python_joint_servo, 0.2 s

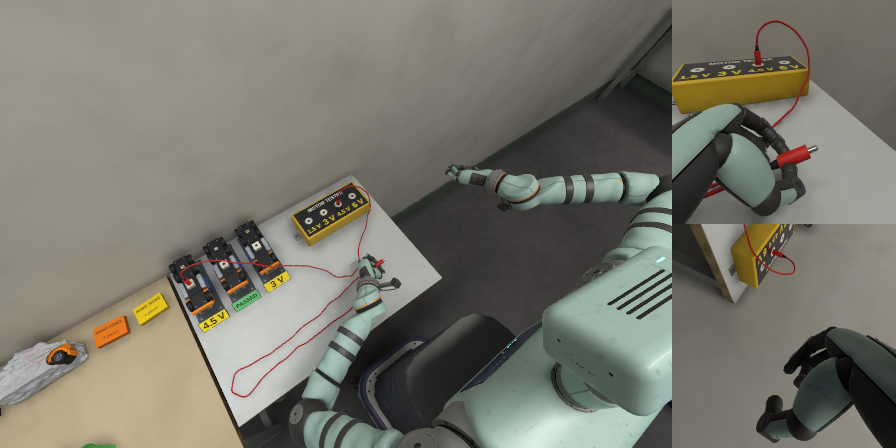R joints 22 94 -34 131 11 -44 33, 500 -359 1000, 76 -48 -43, 55 84 3, 17, tips 14 19 90, 14 60 92, 5 37 63. L joints 35 32 -57 109 24 -53 111, 441 -31 821, 2 -71 -71, -100 -2 0, 2, tips 14 -28 90, 16 -47 92, 5 -38 53. Torso joints 249. Base. Camera 229 294 1744, 38 -29 -88, -58 -81 1
right.servo_j([0.389, 1.636, -0.591, 2.278, 0.189, -0.764, 0.569])
right.gripper.move(0.017)
right.move_thumb(0.014, 0.019, 0.090)
right.move_index(0.014, 0.060, 0.092)
right.move_middle(0.005, 0.037, 0.063)
left.servo_j([0.612, 0.560, -0.994, 1.901, 0.415, -0.930, 1.938])
left.gripper.move(0.002)
left.move_thumb(0.014, -0.028, 0.090)
left.move_index(0.016, -0.047, 0.092)
left.move_middle(0.005, -0.038, 0.053)
torso.move(0.249)
base.move(0.000, 0.000, 0.000)

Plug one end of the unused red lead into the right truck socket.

right.move_thumb(0.014, 0.018, 0.090)
left.servo_j([0.677, 0.584, -1.014, 1.943, 0.468, -1.045, 1.897])
left.gripper.move(0.000)
left.move_thumb(0.016, -0.039, 0.084)
left.move_index(0.018, -0.036, 0.084)
